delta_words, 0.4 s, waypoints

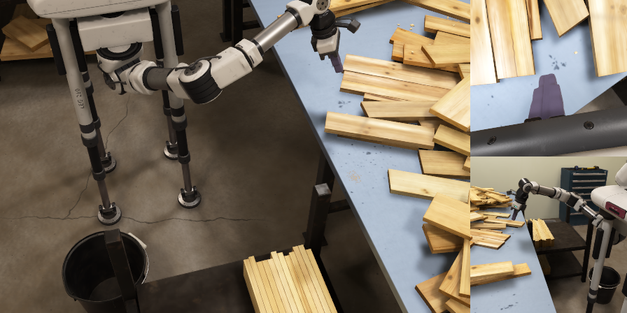R 285 1074 1280, 38 92 -10, -19 -3 -98, 0. Camera 1973, 0 75 66, 100 1 0

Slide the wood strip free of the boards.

R right 78 down 58 near 3 tipaway 1 cw 5 tipright 3
